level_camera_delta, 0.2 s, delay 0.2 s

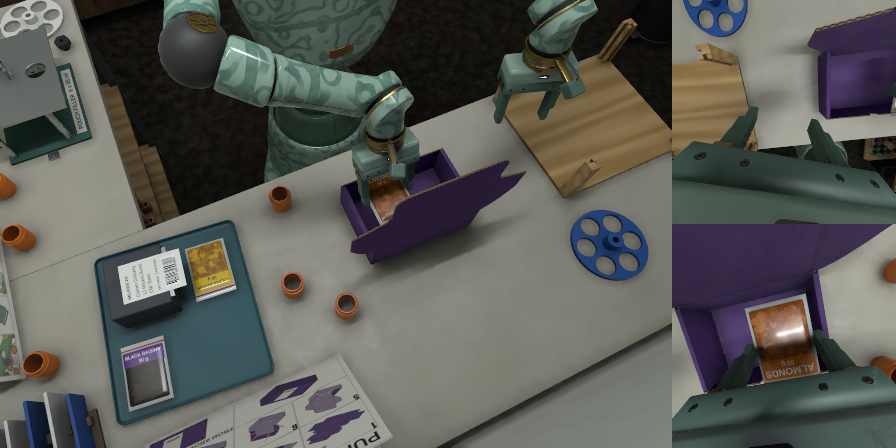R 104 793 416, 11 96 -27, -92 0 -40, 79. L 345 696 526, 7 99 -13, -100 6 -7, 70. Camera 907, 1 92 40, 100 -1 0

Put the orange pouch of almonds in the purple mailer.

R546569511500500499497 L500500500500500500500
